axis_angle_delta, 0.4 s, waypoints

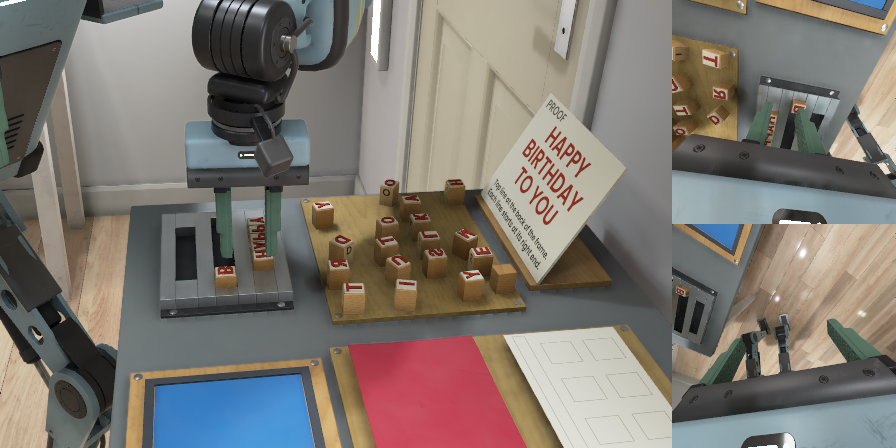R 387 -193 195, 0 0 -100, 0 -100 0, 110. L 493 53 60, 0 0 -100, -72 -69 0, 32. Base. Camera 963 -469 493, -50 71 -51, 81 59 4

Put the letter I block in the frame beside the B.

right position: 0.0 0.0 0.0
left position: 12.7 7.9 -0.6; rotation: 0.01 -0.01 -1.00 12.4
base: 0.0 0.0 0.0
